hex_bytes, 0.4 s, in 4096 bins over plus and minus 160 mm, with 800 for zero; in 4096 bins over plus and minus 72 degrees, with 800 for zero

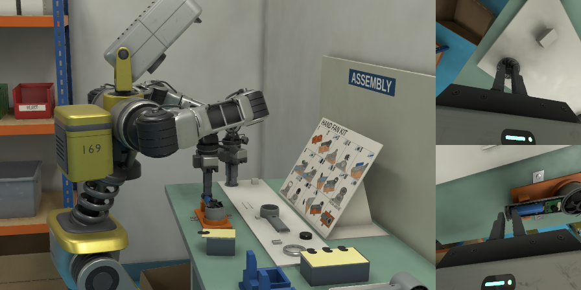R -28 539 1695, 0 100 1, 20 1 -98, 16. L 54 579 1934, 1 100 0, 66 0 -75, 14. Base. Camera 604, 0 23 97, 100 -1 0

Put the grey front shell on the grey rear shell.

80280D7C48008008007C2800800800800800800EB0800800800
